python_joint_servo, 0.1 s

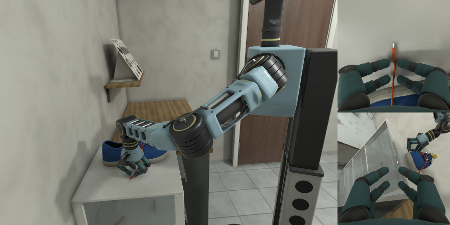R joints 26 55 -81 111 26 8 45, 356 -15 9, 36 88 -31, 63 2 78, 19, tips 19 -18 131, 19 18 131, -19 18 131, -19 -18 131. L joints 51 46 -63 80 -112 80 32, 516 276 -2, 1 -7 -100, 100 5 1, 11, tips 19 14 109, 19 -14 109, -19 -14 110, -19 14 109. Torso joints 784. Base. Camera 112 880 500, 36 -88 -33, -93 -36 -5
right.servo_j([0.446, 0.955, -1.420, 1.932, 0.452, 0.138, 0.783])
right.gripper.move(0.019)
right.move_thumb(0.019, -0.018, 0.131)
right.move_index(0.019, 0.018, 0.131)
right.move_middle(-0.019, 0.018, 0.131)
right.move_ring(-0.019, -0.018, 0.131)
left.servo_j([0.886, 0.808, -1.105, 1.402, -1.951, 1.392, 0.555])
left.gripper.move(0.011)
left.move_thumb(0.019, 0.014, 0.109)
left.move_index(0.019, -0.014, 0.109)
left.move_middle(-0.019, -0.014, 0.110)
left.move_ring(-0.019, 0.014, 0.109)
torso.move(0.784)
base.move(0.000, 0.000, 0.000)

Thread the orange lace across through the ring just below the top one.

right.move_thumb(0.019, -0.017, 0.131)
right.move_index(0.019, 0.017, 0.132)
right.move_middle(-0.019, 0.017, 0.132)
right.move_ring(-0.019, -0.017, 0.132)
left.servo_j([0.884, 0.801, -1.106, 1.389, -1.953, 1.387, 0.558])
left.gripper.move(0.002)
left.move_thumb(0.019, 0.009, 0.109)
left.move_index(0.019, -0.009, 0.109)
left.move_middle(-0.019, -0.008, 0.109)
left.move_ring(-0.019, 0.009, 0.109)
